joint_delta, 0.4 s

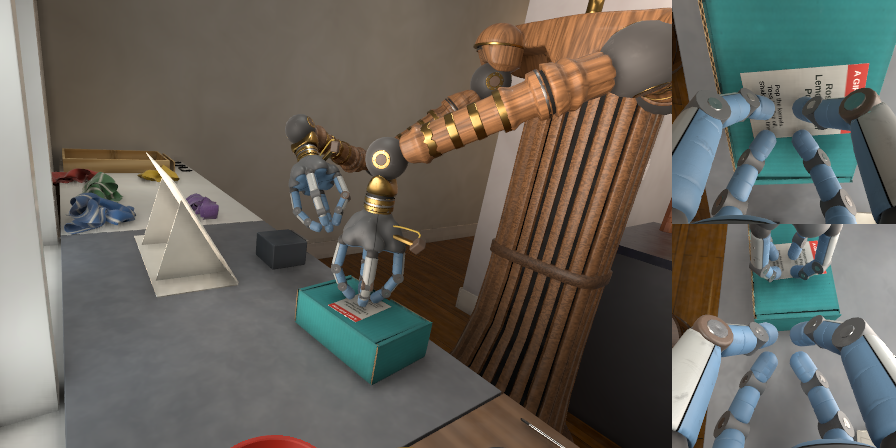R joints 43 45 -58 86 79 -86 67, 757 -132 1055, 8 71 -70, 76 -49 -42, 25, tips 0 -22 179, 22 0 179, 0 22 179, -23 0 179. L joints 15 92 -122 75 99 -58 -71, 769 51 956, 3 1 -100, 62 78 3, 31, tips 0 25 179, 25 -1 179, 0 -26 178, -25 0 179. Torso joints 478. Base. Camera 1262 598 1323, -57 -77 -29, -82 56 11

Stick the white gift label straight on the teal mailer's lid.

R500501501503501499502499t500500500i500500500m500500500r500500500 L488496515431531476437501t500501500i500501500m500500500r500500500 T498 B500500500
